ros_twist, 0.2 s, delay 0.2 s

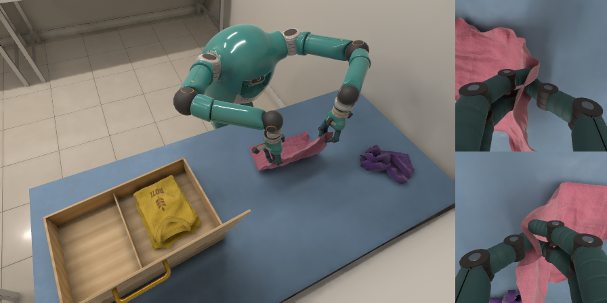R 564 -184 161, 11 18 -98, -99 9 -10, 0, tips 0 -2 142, 12 5 145, -12 3 144. L 586 79 163, 10 -7 -99, 99 -8 10, 0, tips 0 2 141, 12 -4 144, -12 -5 145. Base. Camera 946 -669 1030, -48 32 -82, 49 87 5

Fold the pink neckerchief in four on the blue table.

right_twist: {linear: {x: 0.014, y: -0.005, z: -0.009}, angular: {x: 0.00, y: 0.00, z: 0.00}}
right_gripper: {position: 0.000}
right_thumb: {thumb_x: 0.000, thumb_y: 0.000, thumb_z: 0.000}
right_index: {index_x: 0.000, index_y: 0.000, index_z: 0.000}
right_middle: {middle_x: 0.000, middle_y: 0.000, middle_z: 0.000}
left_twist: {linear: {x: 0.014, y: -0.001, z: -0.007}, angular: {x: 0.00, y: 0.00, z: 0.00}}
left_gripper: {position: 0.000}
left_thumb: {thumb_x: 0.000, thumb_y: 0.000, thumb_z: 0.000}
left_index: {index_x: 0.000, index_y: 0.000, index_z: 0.000}
left_middle: {middle_x: 0.000, middle_y: 0.000, middle_z: 0.000}
cmd_vel: {linear: {x: 0.000, y: 0.000}, angular: {z: 0.00}}
